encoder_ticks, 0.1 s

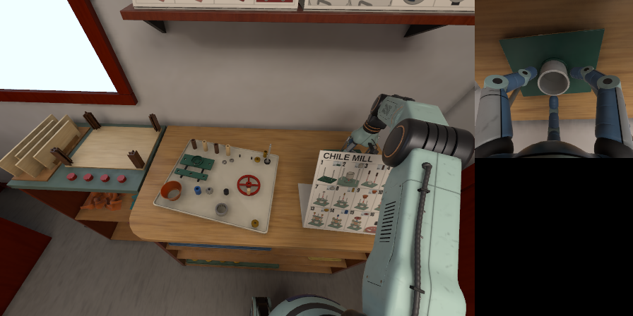R joints 23 59 50 3 64 -82, 617 -268 66, 1 0 -100, 53 85 0, 62, tips 0 -39 147, 33 19 146, -35 20 147. Torso joints 304. Base. Camera 46 214 701, 63 3 -77, 5 -100 0
2312,2723,2621,2078,2781,1114,62,0,-39,147,33,19,146,-35,20,147,304,0,0,2048

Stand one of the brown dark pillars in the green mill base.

2312,2718,2621,2078,2785,1114,63,0,-40,147,34,20,146,-34,20,147,304,0,0,2048
